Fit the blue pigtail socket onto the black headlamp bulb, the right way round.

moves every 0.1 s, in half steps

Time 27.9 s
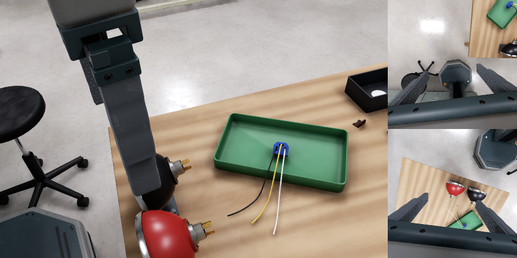C543 R480560315500600500457500590128e448503392 L439544442500600500543500410128e386490507

R496498500500500500495 L496498500
R504504510
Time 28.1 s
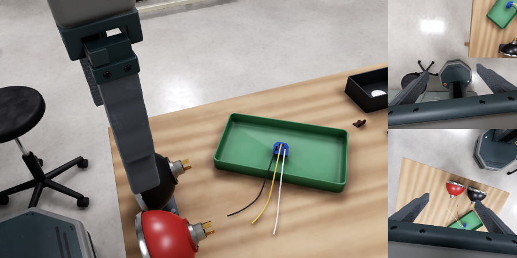C543 R480560315500600500457500590123e448503392 L439544442500600500543500410128e386490507

R517512527500498500493
R536524549500494500500
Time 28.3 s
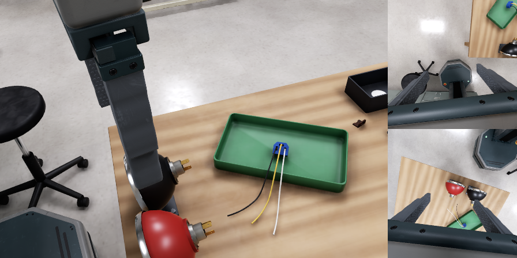C543 R482561317500600500457500590116e448504393 L438544442500600500543500410128e386490507

R553534570498488502490
R565544586498482504500
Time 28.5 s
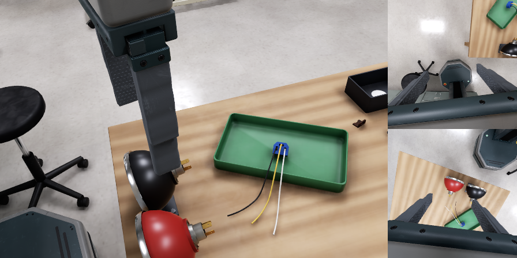C543 R485563320500600500455500589106e447506396 L438544442500600500543500410128e386490507

R574552597496476504491
R578558605496472504500
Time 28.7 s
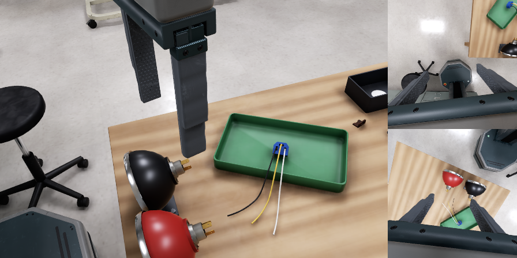C543 R490567327498600499450500587097e447510399 L439544442500600500543500410128e386490507

R580560607496470504491e490552540
R580560609496468504500
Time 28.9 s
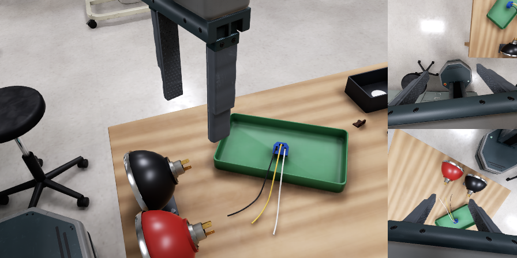C543 R497571336497600497443500582088e446515403 L439544442500600500543500410128e386490507

R580562607498468504491
R582564607496468504500
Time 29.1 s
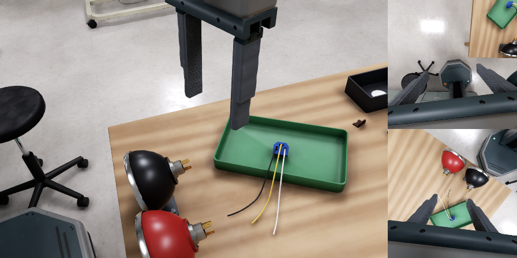C543 R503576344495600496436500577079e445518405 L439544442500600500543500410128e386490507

R580568607496468504491
R580570605496468502500
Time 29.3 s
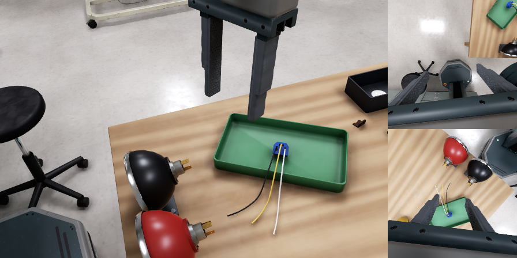C543 R511583354494600493429500570070e445522406 L438544442500600500543500410128e385490507

R580572603496468502491
R578576599496466502500
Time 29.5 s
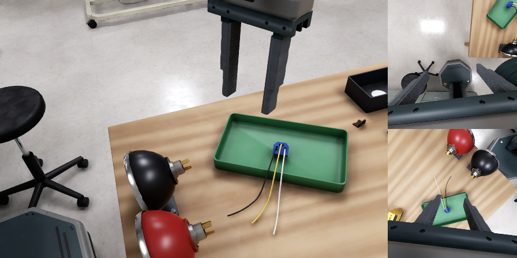C543 R516587360493599492424500565061e446526407 L439544442500600500543500410128e385490507

R578580597496466502500
R574588591494462502500
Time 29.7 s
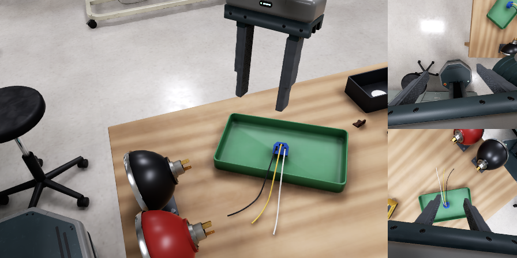C543 R523595369493599489417500556061e447531406 L438544442500600500543500410128e385490507

R571594587494460502500
R563596574494460502500
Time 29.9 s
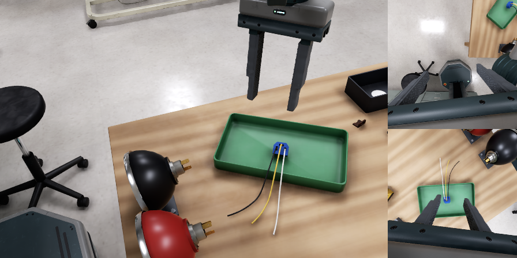C543 R527600375493599487413500550061e449535404 L438544442500600500543500410128e385490507

R552594558494460502500
R538586541494466500500
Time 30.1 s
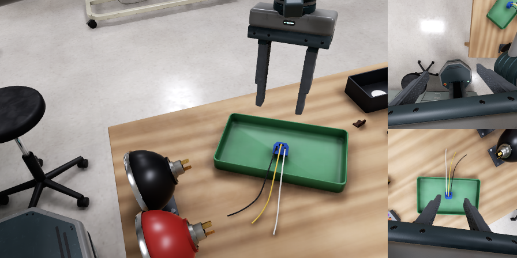C543 R533609381493598484407500538061e452540400 L439544442500600500543500410128e385490507

R523578523496472500500
R512562510498482500500
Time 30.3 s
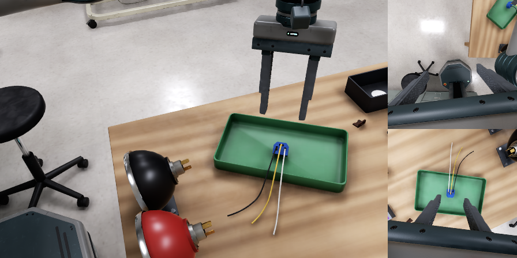C543 R535614383494598482405500532061e453544398 L439544442500600500543500410128e385490507

R506544502
R500526498
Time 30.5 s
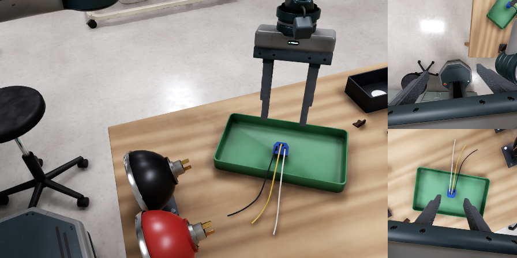C543 R536619383494598482404499528061e454547396 L438544442500600500543500410128e385490507

R498512498500498498500
hold
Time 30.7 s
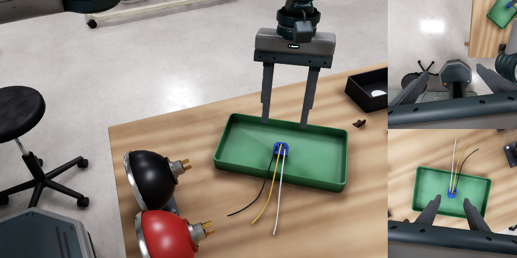C543 R536620383494598482404500528061e454548396 L439544442500600500543500410128e385490507

hold
hold
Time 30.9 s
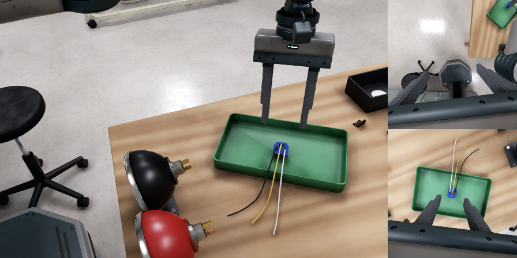C543 R536621383495598481404500528061e454548397 L438544442500600500543500410128e385490507

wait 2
R494496498
R492496498
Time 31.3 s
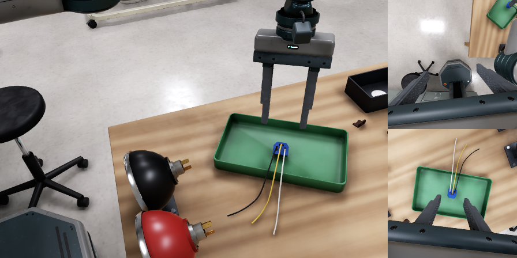C543 R536621383495598481404500528061e453548397 L439544442500600500543500410128e385490507

hold
hold
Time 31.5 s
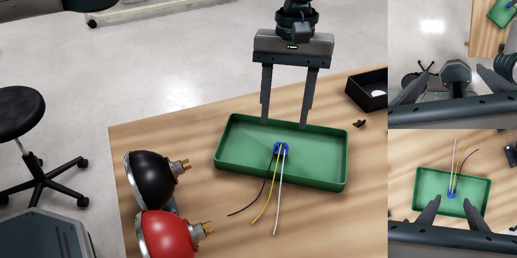C543 R535620383495598481404500528061e453548397 L439544442500600500543500410128e385490507

hold
R496496498
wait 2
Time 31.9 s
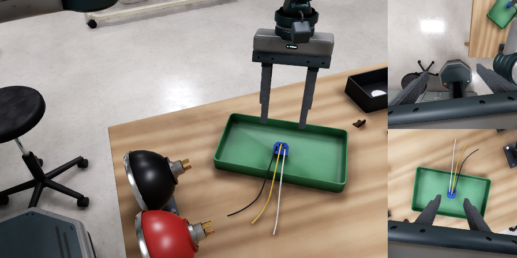C543 R535620383495598481404500528061e453548397 L439544442500600500543500410128e385490507

R496514496
R498534492
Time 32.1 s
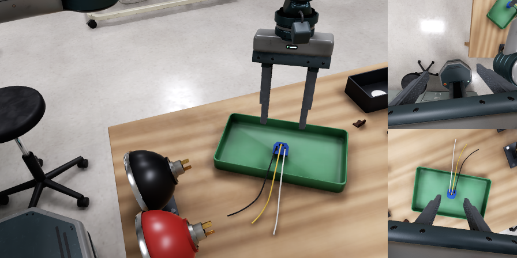C543 R535621383495598481404500528061e453548397 L438544442500600500543500410128e385490507

R498556488502502500500
R497568484
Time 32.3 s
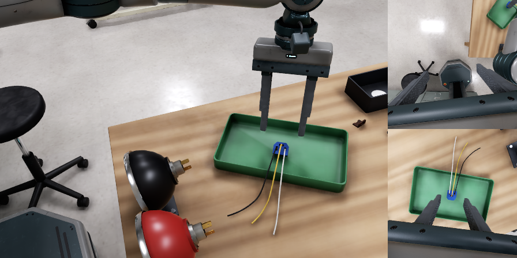C543 R535624382495598481404500528061e453550396 L438544442500600500543500410128e385490507

R497568484
R495560486
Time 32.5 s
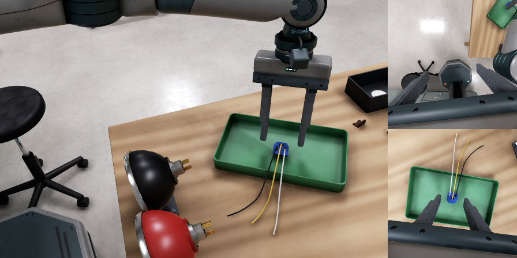C543 R535631380494598482404500529061e454553395 L439544442500600500543500410128e385490507

R494546490
R494532494
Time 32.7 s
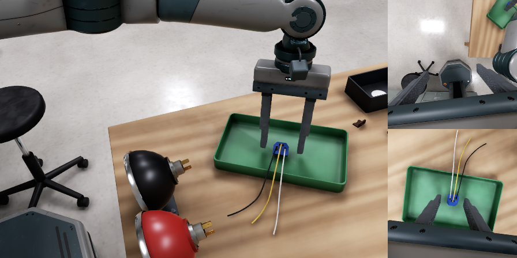C543 R535635380494598482404500529061e454555394 L439544442500600500543500410128e385490507

R494520496
hold
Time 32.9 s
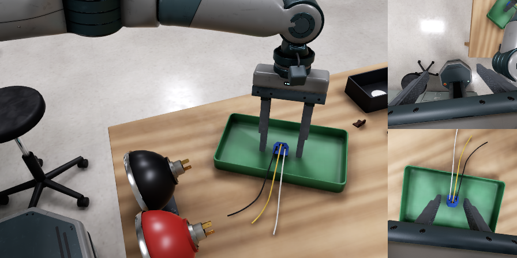C543 R535637380494598482404500529061e454557394 L438544442500600500543500410128e385490507

R496502498
hold
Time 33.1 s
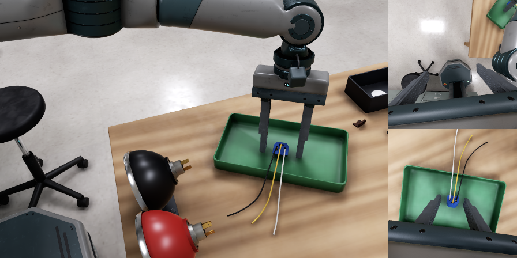C543 R535637379495598482404500529061e454557394 L438544442500600500543500410128e385490507

R496498498500500500460
R496498500500500500460
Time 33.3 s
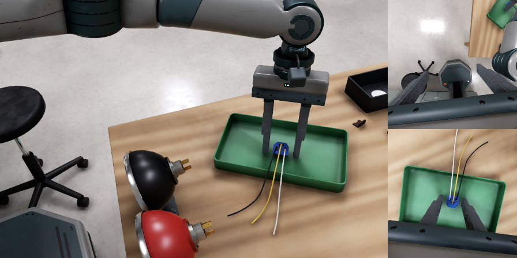C543 R535637379495598482404500529050e454557394 L438544442500600500543500410128e385490507

R496498500500500500460
R496498500500500500490
R496498498500500500490
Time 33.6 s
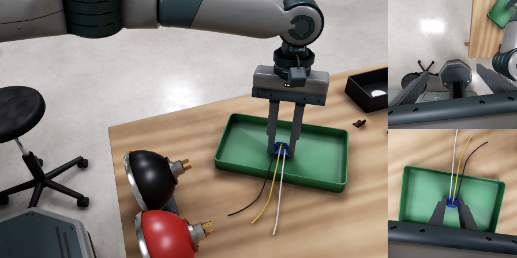C543 R535637379494598482404500529029e454557394 L438544442500600500543500410128e385490507

R496498498500500500490
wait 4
R494474498502496498500
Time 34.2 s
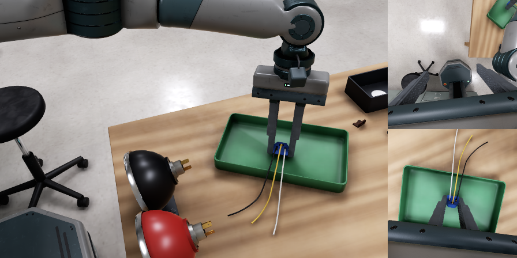C543 R535637379494598482404500529029e454557393 L438544442500600500543500410128e385490507

R492454496504490498500
R492440496508478498500
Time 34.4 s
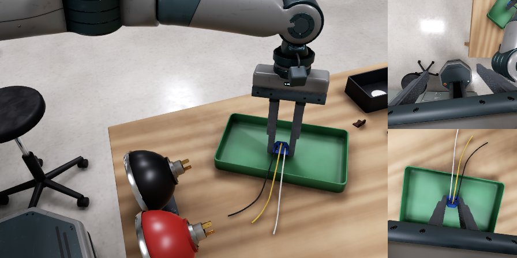C543 R535635379495598483404500527029e453556395 L439544442500600500543500410128e385490507

R488440494510468498500
R486450495512458498500
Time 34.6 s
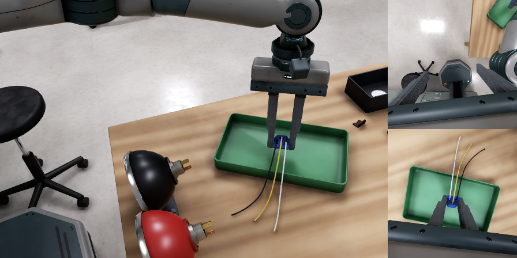C543 R534631379497599485402500520029e452553398 L438544442500600500543500410128e386490507

R486456493514454497500
R484462493516450499500e495462514
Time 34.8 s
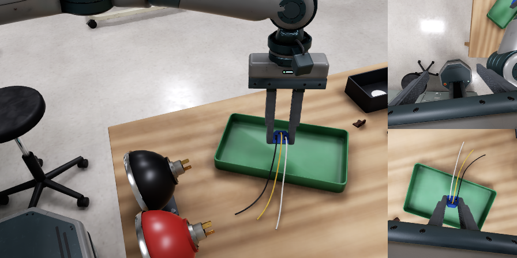C543 R534627378499599489400500508029e450550402 L438544442500600500543500410128e385490507

R484464491516450501500
R484468491516448501500
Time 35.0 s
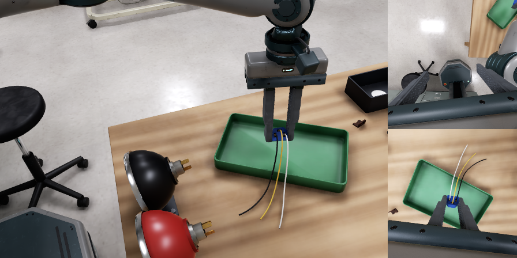C543 R533625378500600492400500498029e450547403 L438544442500600500543500410128e386490507

R482470489516448503500
R480474489516448503500
